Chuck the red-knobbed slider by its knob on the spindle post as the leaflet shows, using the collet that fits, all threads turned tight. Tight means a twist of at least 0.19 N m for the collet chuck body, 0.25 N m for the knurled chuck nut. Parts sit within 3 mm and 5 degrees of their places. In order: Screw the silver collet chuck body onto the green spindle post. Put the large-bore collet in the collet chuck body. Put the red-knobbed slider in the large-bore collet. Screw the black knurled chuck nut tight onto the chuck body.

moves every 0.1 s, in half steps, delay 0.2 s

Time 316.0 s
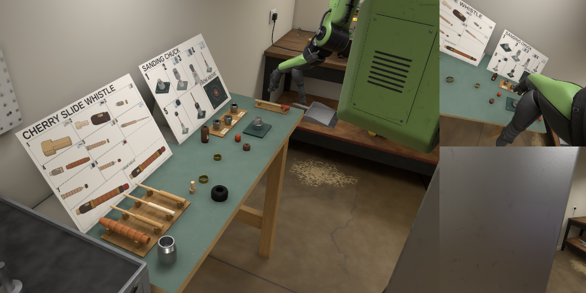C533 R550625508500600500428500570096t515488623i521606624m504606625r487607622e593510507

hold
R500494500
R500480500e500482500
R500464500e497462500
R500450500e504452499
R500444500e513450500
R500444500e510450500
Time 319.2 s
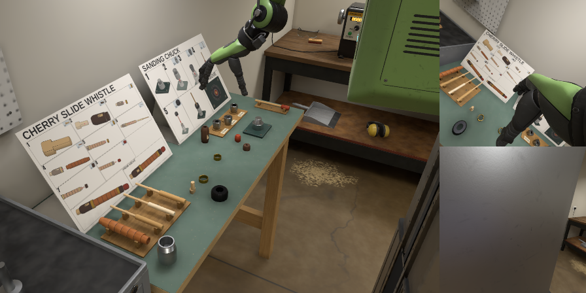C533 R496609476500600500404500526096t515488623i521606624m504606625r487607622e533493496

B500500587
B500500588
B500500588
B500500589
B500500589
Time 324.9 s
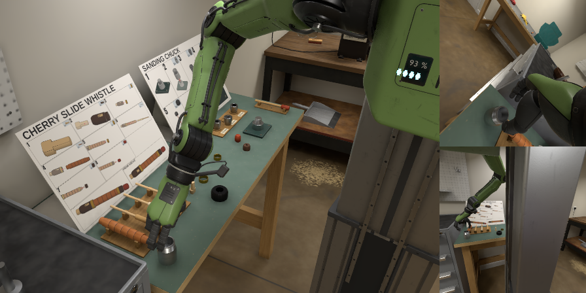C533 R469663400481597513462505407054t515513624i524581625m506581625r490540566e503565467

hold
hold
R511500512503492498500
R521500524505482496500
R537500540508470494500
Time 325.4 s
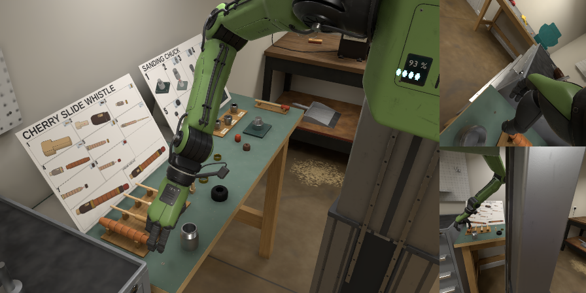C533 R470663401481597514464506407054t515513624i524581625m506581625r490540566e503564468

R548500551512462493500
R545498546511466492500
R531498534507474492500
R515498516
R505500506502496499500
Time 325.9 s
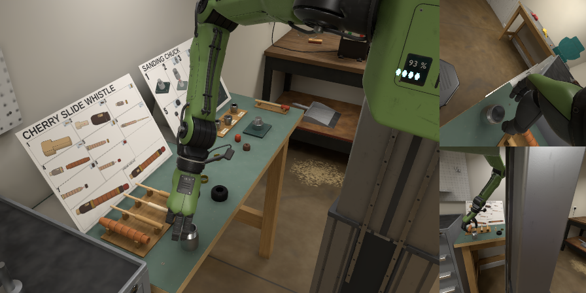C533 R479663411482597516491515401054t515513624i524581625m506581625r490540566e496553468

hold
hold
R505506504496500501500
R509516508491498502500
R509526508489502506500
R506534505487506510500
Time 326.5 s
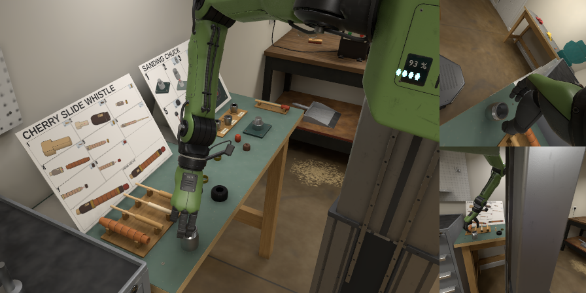C533 R481664412482597515493514401054t515513624i524581625m506581625r490540566e499554470

R504540502487508512500
R501544502487506512500t500504500i500496500m500496500
R503542500488504511500t500505500i500495500m500495500
R503536500490504510500t500505500i500495500m500495500
R500522500494502505500t500504500i500495500m500495500
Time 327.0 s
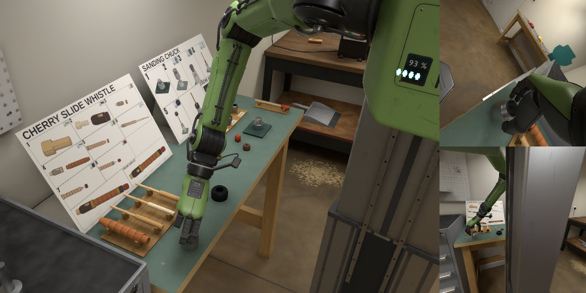C533 R481674413474596505488501401050t515514624i524579625m506579625r490540566e517568471

R500508500t500504500i500495500m500495500
Rt500504500i500498500m500495500
Rt500501500m500499500
Rt501513498i499494499m500495498r500500498
Rt502525494i499487497m500489496r500500497
Rt503528492i498486496m500487495
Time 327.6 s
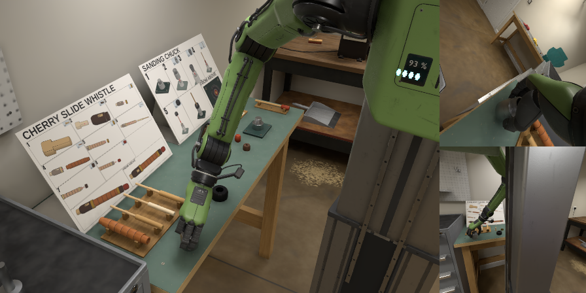C533 R481678413471596501487497401041t515518625i524575626m506574626r490540566e521572470

Rt503528492i498484496m499486495r500500497
R500498500r500500497
R500488500496496498500
R498474501491490494500i499484497m500486496r500500497
R497454502485482486500t502531490i499483496m500485495
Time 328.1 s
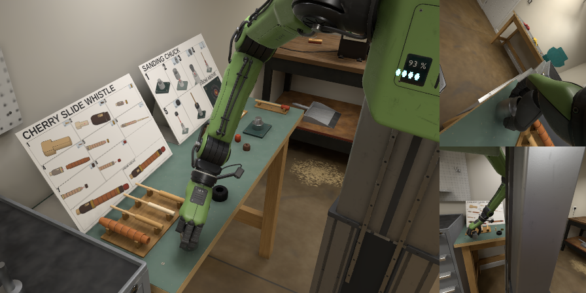C533 R481677414471596501487497401038t515520624i523574625m506572625r490541561e520571471

R494436502480474480500t502532490i498482496m500484495r500501497
R478424497481468472500r500501497
R458422491487466472500
R430438480496470485500
R408456471505476504500r500501499
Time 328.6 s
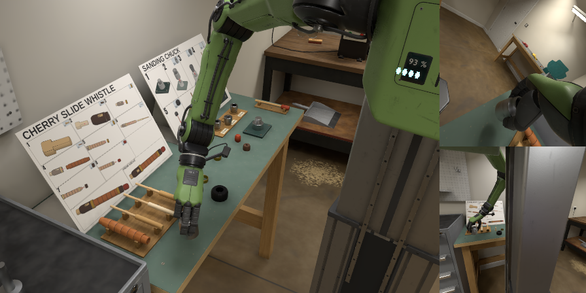C533 R479663413489598483507484402038t516520624i524573625m506572625r490541557e497553469

R398470467510486517500
R399478469511494522500
R408482471511500524500
R418484474508504524500
R438488481504506519500t501533490m500485495r500501500
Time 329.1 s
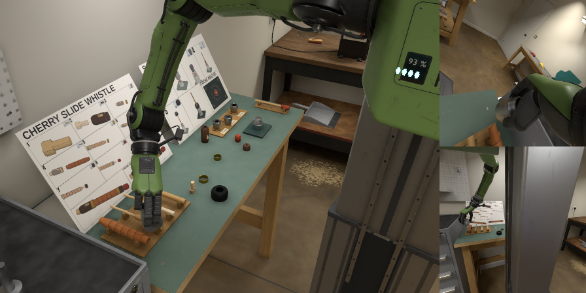C533 R455654406485598487522491403038t516520624i523573625m506572625r490542556e480545458

R460492487504506515500
R482496493503504508500
R495498496
hold
hold
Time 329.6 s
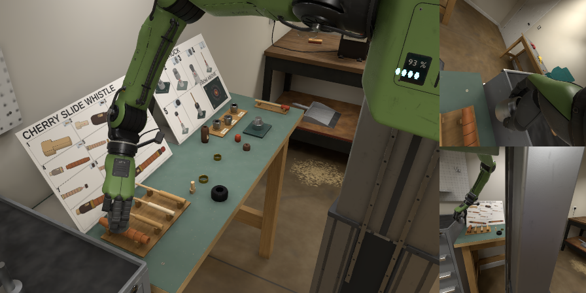C533 R442651403472596492519498402038t515520624i524573625m507572625r490543556e479545456

B497500500
B489500500
B478500500
R505496504 B466500500
B454500499
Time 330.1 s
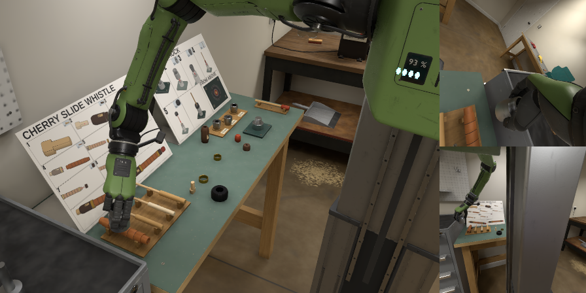C533 R444652405472596493519498402038t515520624i524573625m507572625r490543556e481545460

B445500499
B439500499
B434500499
B432500499
B432500498
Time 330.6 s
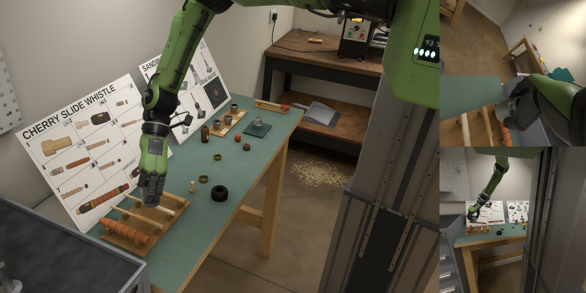C533 R462651430472596493518498402038t515520624i524573625m507572625r490543556e498545483

B434500498
B438500499
B446500499
B455500499
B465500499
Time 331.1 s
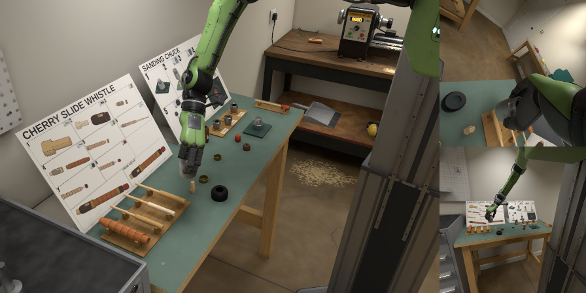C533 R482651457472596492518497402038t515520624i524573625m507572625r490543556e518545510

B476500500
B489500500
B497500495
B501500486
B501500473
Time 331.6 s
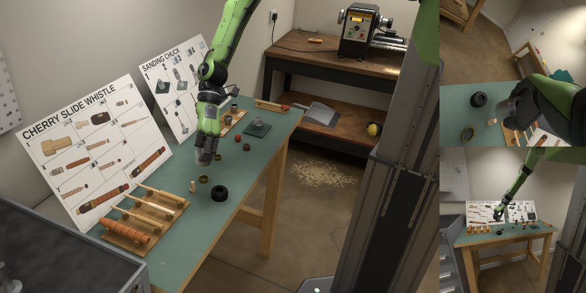C533 R488651467472596492518497402038t515520624i524573625m507572625r490543556e525545519

B500500460
R505498506 B500500449
B500500439
R501500502 B500500432
R499500498500502500500 B500500426
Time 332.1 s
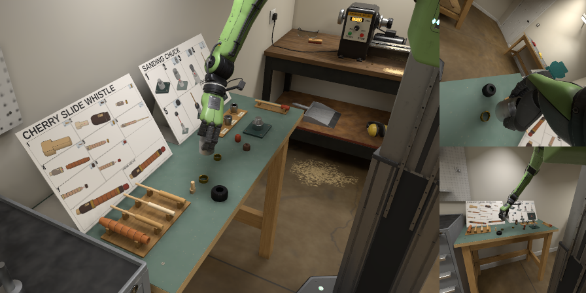C533 R492651487471596497503498400038t515520624i524573625m507572625r490543556e536545534

B500500422
B500500419
B500500419
B500500421
B500500425
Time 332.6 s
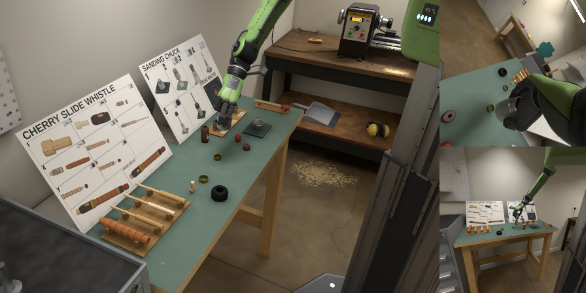C533 R508652525472596505474497404038t515520624i524573625m507572625r490543556e564545557

B500500431
B500500439
B500500449
B500500460
R498498497t503533489i499483496m499484494 B500500471
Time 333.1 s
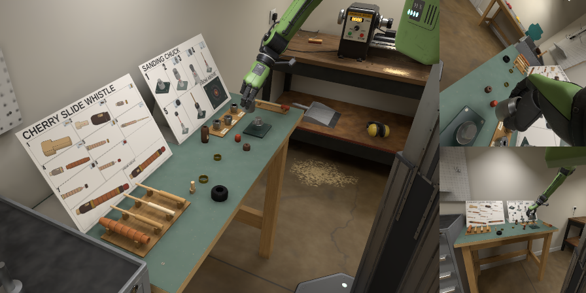C533 R529652551474596512452497412038t515520624i524573625m507572625r490543556e591545569

R496496495 B500500484
R496496495500498500500
hold
hold
hold
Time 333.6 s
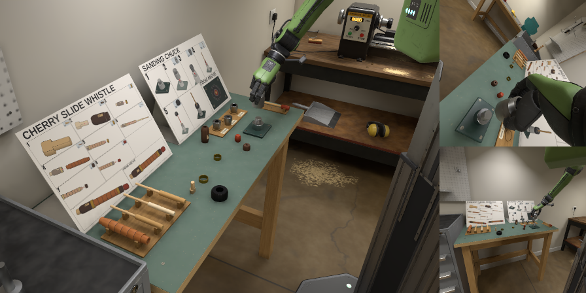C533 R535651556474596513448497415038t515520624i525573625m506572625r490543556e598545571

hold
R503502498500508500500
R503508498500518500500
R503514498500528500500
R503518498502532499500
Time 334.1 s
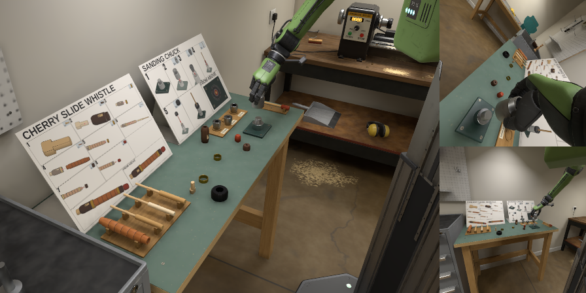C533 R535652556475596514443497418038t515520624i525573625m506572625r490543556e599546571

R503520498500534500500
R503520498500534500500
R502520499499534498500
R502520499499536498500
R502520499498536501500
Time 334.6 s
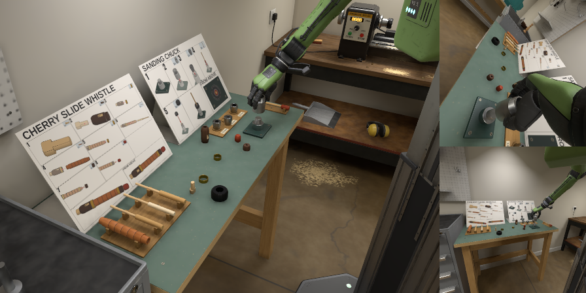C533 R536658557482596521421498439038t515520624i525573625m506572625r490543556e607554569

R500518497498534501500
R500518497500532500500
R498520497500530500500
R498520497500526500500
R498516497500522500500
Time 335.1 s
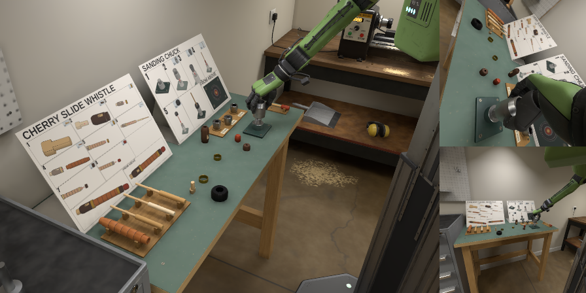C533 R537663557488596525406497466038t515520624i525573625m506572625r490543556e615565564

R499514498500516500500
R499510498500510500500
R499504498500506500500
R500500497500504500500
R499500498500514497500t505533490i497483496
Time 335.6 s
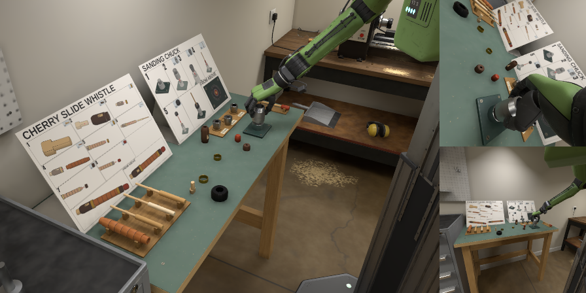C533 R537667557491596526402497479038t514520624i525573625m506572625r490543556e617571560

R497500500499532496500
R497500500498554494500
R497500500496572495500
R496500501496588495500
R496502501496598495500
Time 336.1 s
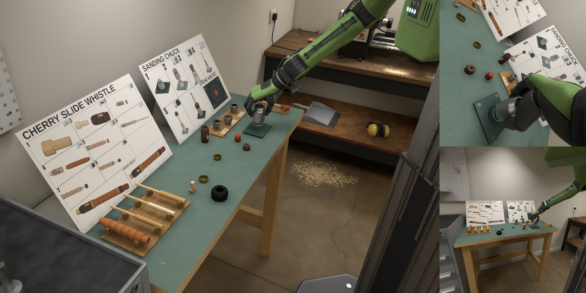C533 R537667557504597525401501514038t516519624i524573625m506571625r490543556e617577556

R497502500498602497500t503534489m500486496
R497500500499602498500
R497500500502602499500
R497502500503600498500
R497502500508600497500
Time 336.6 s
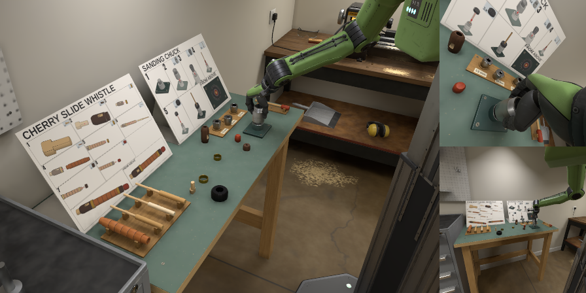C533 R537667557522597510449503586038t516519625i523573625m506571625r490543556e608593543

R496502498509600496500
R496502498514594495500
R496502498515584494500
R496500498514564495500
R499500498511544494500m499483494
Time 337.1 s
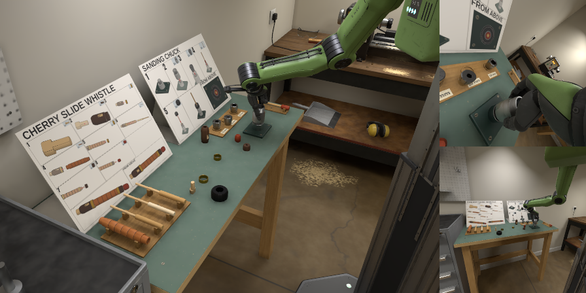C533 R537667556528596497530494595038t513520624i524573626m506573626r490543556e586600531

R500500500506524495500
hold
Rt508530491i498481495m500481493
hold
R502500499t507523494i498485497m500485495
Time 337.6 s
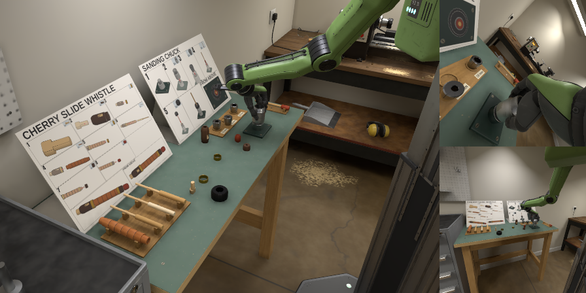C533 R536667556530595495549489587037t512522624i524574626m506574626r490543556e579599528

Rt502508499i499495499m499495499
R500500500500496500500t499499500i500501500m499501500
R501500502494478499500t500498500i500502500m499501500
R501500502487456500500t500496500i500502500m500502500
R502500503486430505500t500495500i500503500m500503500
R504500502487408512500t501492500i499506499m500507499r500498504
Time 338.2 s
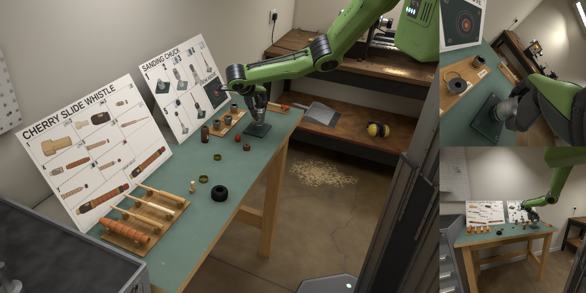C533 R536667556531595495535493593043t512520624i524578626m506577627r490543556e583600529

R507502500489396516500t502494501i499504500m500505499r500499505
R504502499491394514500t503496501i500501500m501502499r500499505
R503504498492392513500i500499500r500499505
R500504497496392511500t502506500i500497499m500495499r500498506
R502502496498390507500t501506500i500495500m500495500
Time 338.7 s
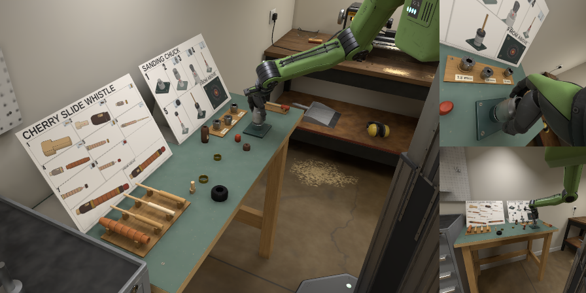C533 R537668557518598509449502586055t514512625i524582626m506583626r490542562e609592544

R502502496502390503500i500495500m500495500
R502502496507392502500t500499500i500495500m500495500
R500502497511396504500i500494500m500495500
R502502499514414505500i500495500m500495500
R503500500511442504500i500495500m500495500
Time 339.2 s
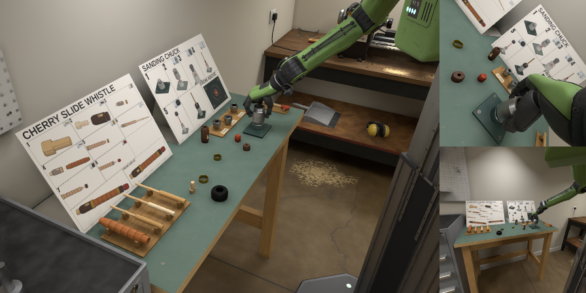C533 R536668556500598522400498507044t515515625i524574625m506575625r490540566e618576557

R501500502501488502500i500499500m500495500
R500500503490534497500t500507499i500496499m500497499r500500499
R497500502486574495500t501520497i499490498m500492497r500500497
R498500504486600495500t503531493i498485496m499487495
R498500504489610498500t503532491i497483495m499485494r500500497
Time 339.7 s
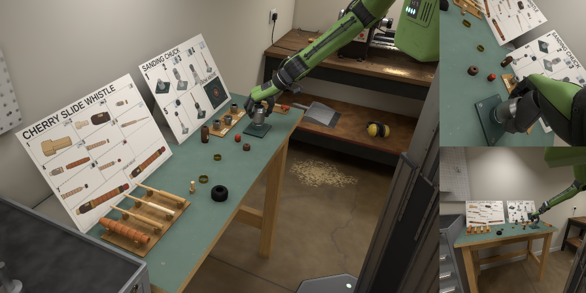C533 R536668556500598521400498509040t515517624i524571625m506571625r490540565e617576557

R498500504493612500500t504533490i497481495m499483494r500500497
R500500503497612500500r500500497
R500500503500612497500r500500497
R500500503505612494500r500500497
R498500501510612493500
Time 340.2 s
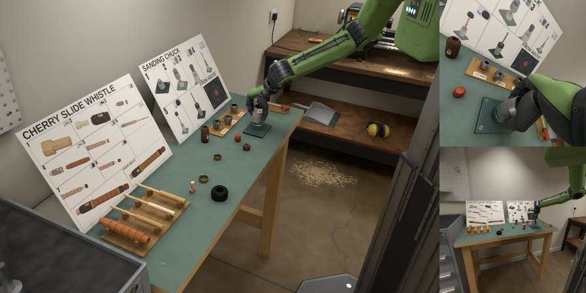C533 R536668557515599506454501589037t515519624i524571626m505571625r490540560e609592544

R500500500512612493500t503532490r500501497
R499500498518606497500t502525494i498485496m500487496r500501499
R502498496521586504500t501508499i499495499m500495499r500500501
R504498495521556512500t502498500i499500500m500499499
R503498498505512504500t503496501i500501500m500500499
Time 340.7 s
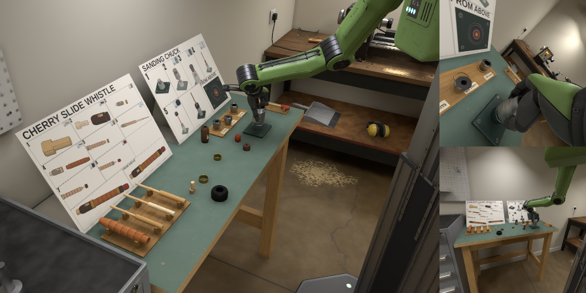C533 R536668556519598500544491589038t512520624i524573626m505573626r490541558e586600530

R501498502490470490500t502495500i500501499m500500499
R501498504483430490500t500495500i500502499m500502499
R498498504482402499500t500494500i499507500m500507500r500500503
R501500502485390504500t500496500i499507500m501508500r500500505
R502500499491388504500t500498500i500504500m501504500r500500505
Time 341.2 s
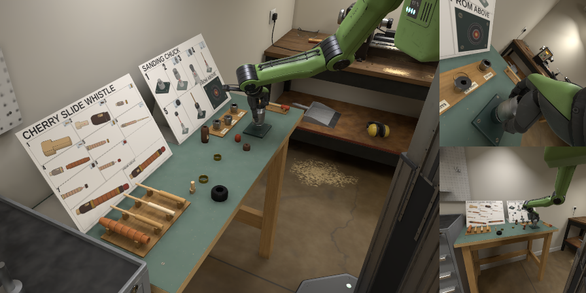C533 R536668556520598500512497599049t515513624i524578625m505577625r490540560e595599534

R503500498495388506500r500500504
R500500497498388504500t500506500i500496500m500496500
R500502497501386502500i500495500m500495500
R499502496504386502500i500495500m500495500r500500501
R502502496508388501500t500504500i500495500m500495500
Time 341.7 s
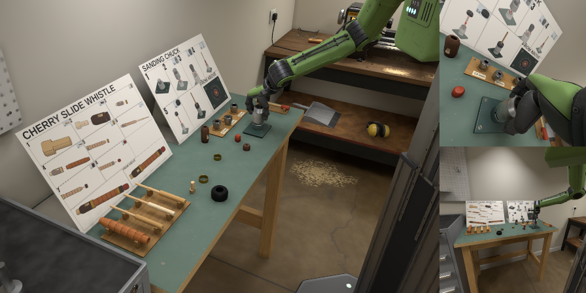C533 R536668557512598513423501563049t515515624i524579626m506579625r490540565e614586550

R503500498512392503500t500499500i500495500m500495500
R503500498514410505500i500495500m500495500
R502500499511436504500i500494500m500495500
R500502500501486502500t500506499i500497499m500498499
R500500503493534498500t501519497i499492498m500493497r500500498
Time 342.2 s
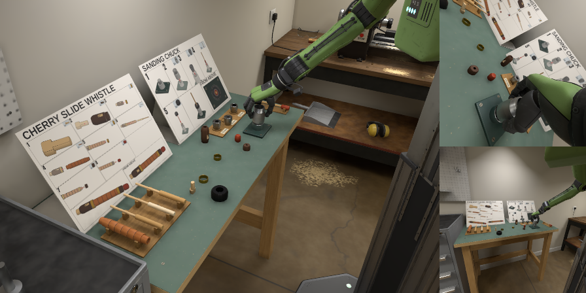C533 R536668556493596526401497485043t515515624i524572626m506572625r490540566e618574558

R497500502486574495500t502531492i498486496m500488495r500500497
R497498502485598496500t504532491i498484496m500485495
R497498502487610500500t504533491i498482496m499484495r500500497
R497498502493612500500r500500497
R498498501497612500500
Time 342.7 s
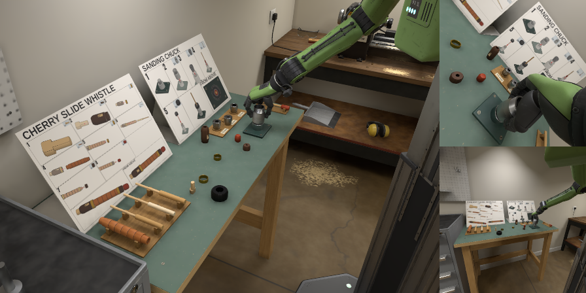C533 R536668557508599515411500546038t514518624i524571625m506571624r490540563e616582553

R498500501500614497500m500486495r500500497
R497500500505614494500
R499500498510612493500m500486496r500501497
R499500498514610495500
R498500497518606497500t504525494i498487497m499489497
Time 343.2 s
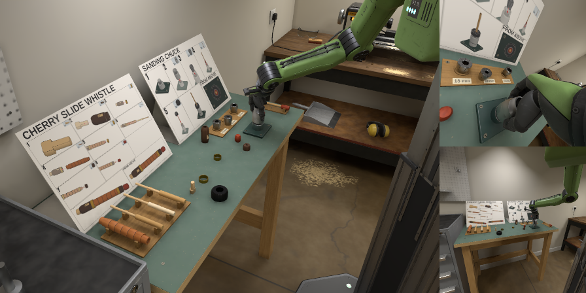C533 R537669557519598502492500600038t514518624i525571626m506570624r490541559e600598537

R499498496521586504500t502509499i499496499m500496499r500499501
R501498494521562512500t502498500i500500499m500499499
R502498496516532511500t502496501i500501500m500500499
R502498499506512505500t502495501i500501500m500500499
Rt501495500i500502500m500501499
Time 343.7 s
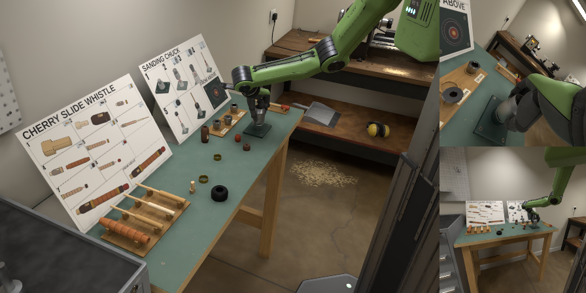C533 R536669556515599503556488582042t513517624i525574626m506575625r490540559e585601529

Rt501494499i499508499m500507499r500500504
Rt501497500i499509499m500508500r500500505
Ri499505499r500500505
R501500502499496498500t500501500i499500500m500501500r500500504
R500500503492480493500t500501500
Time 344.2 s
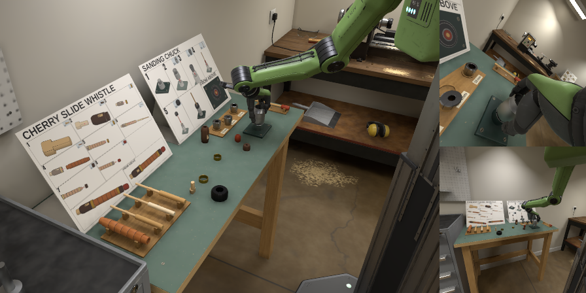C533 R536668556515599504556488582057t515511624i524583625m506583625r490540563e585601529

R498500504485458486500m500498500
R498500504480428490500
R498500501482404499500
R503500498485392504500
R503500498490390507500
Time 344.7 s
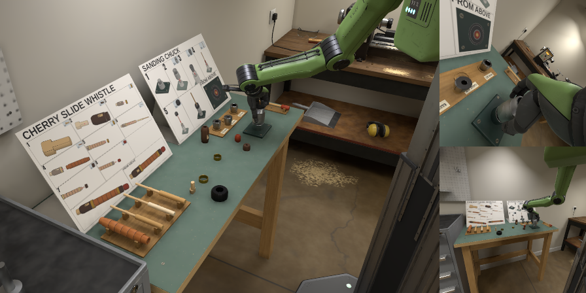C533 R536669557520598500512497599055t515512624i523582625m506581625r490540566e595599534

R499500496495388506500
R498502494498386504500t500504500i500496500m500496500
R500502493501386502500t500505500i500495500
R502502493504388502500i500495500m500495500
R502500496508388501500t500504500i500495500m500496500
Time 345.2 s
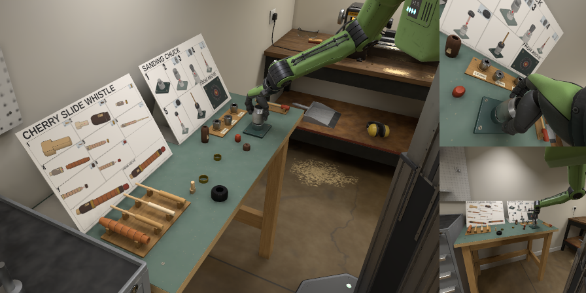C533 R536668557512598513422501563049t515515624i523578625m506578625r490540566e615586550

R503500498512392503500t500499500i500495500m500496500
R503500498514412505500i500495500m500496500
R502502499511438504500i500495500m500496500
R500502500501486502500i500501500m500496500
R498500501490534497500t500508499i500498499m500498499
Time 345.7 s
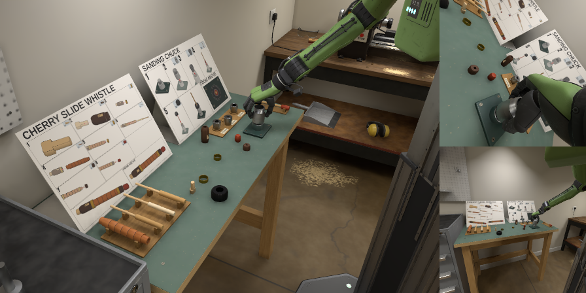C533 R536669556493596526401497484043t515514625i523572625m506572625r490540566e618574558

R498498501485574496500t501521497i499491498m500493498r500501498
R497498502485598496500t503531492i499485496m499488495r500500497
R497498502489610498500t504532491i498484496m499486495
R497500502493614500500t504533491i498482496m499484495r500500497
R497500502497614500500r500500497
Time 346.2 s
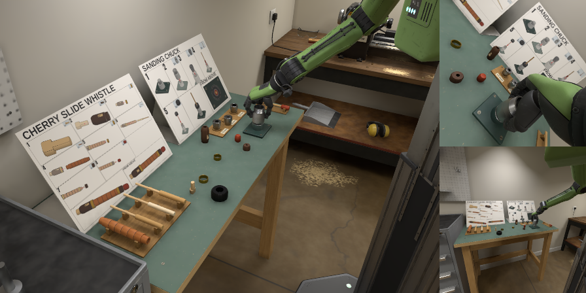C533 R536669557508599515411500546038t515518624i524572625m506571624r490540563e616582553

R498500501500612497500
R497500500504612495500t504533490r500500497
R497500500508612494500
R499500498512612493500
R498500497516608495500t503525494i498487497m500489497r500500499
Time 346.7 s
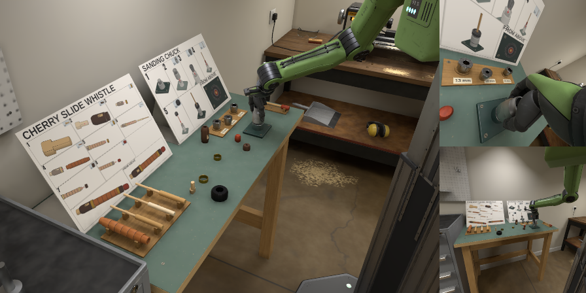C533 R537669557518598502492500600037t514518624i524571625m505570625r490540559e600598537

R499498496521586504500t501508499i499495499m500496499
R501498494520558510500t501498500i500500499m500499499r500500501
R502498499505512504500t502496501i500500499m500499499
R498498501488470491500t502495501i500501500m500500499
R500498503481430492500t501495500i500502500m500501499
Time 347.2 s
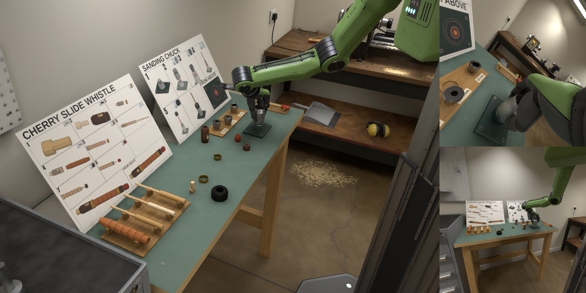C533 R536669556517599502551490585042t513518624i524575625m505574626r490540559e586601529

R498498501482404499500t501494500i499508500m500508500r500500503
R503500500486392505500t501496500m501508500r500500505
R503500500490388507500t501499500i500504500m501505500r500500505
R502502499495388506500r500500504
R502502496498388504500t500506500i500496500m500496500
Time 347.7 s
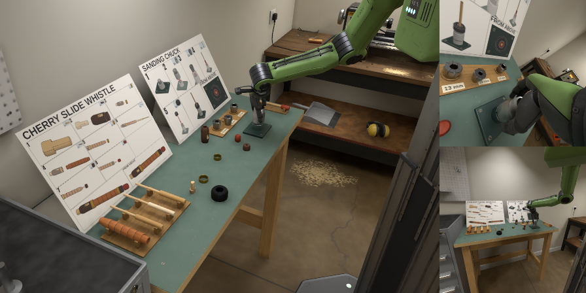C533 R536669557517598504472501596056t515511625i524582625m506582625r490540564e605595540

R501500494501388502500t500506500i500495500m500495500
R502500496506388501500i500495500m500495500
R500502497510388503500t500504500i500495500m500495500
R503502498512392503500t500499500i500495500m500495500
R503500498514412505500i500494500m500495500
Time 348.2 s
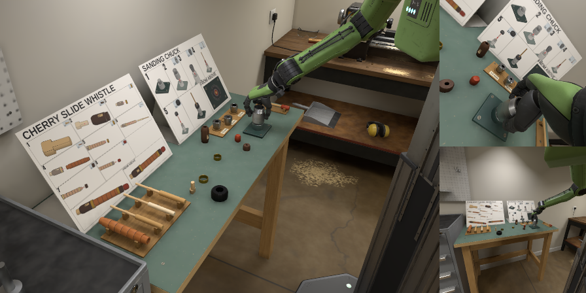C533 R536669556505598519404500528045t515516625i524576626m506576625r490540566e617579555

R502502499514438505500i500494500m500495500
R498502501503486500500t500507499i499497499m500498499
R500500503490534497500t501521496i499492498m500494498r500500498
R498498504485574496500t503532492i498487497m500489496r500500497
R497498502485598496500t504533491i498484496m500486495
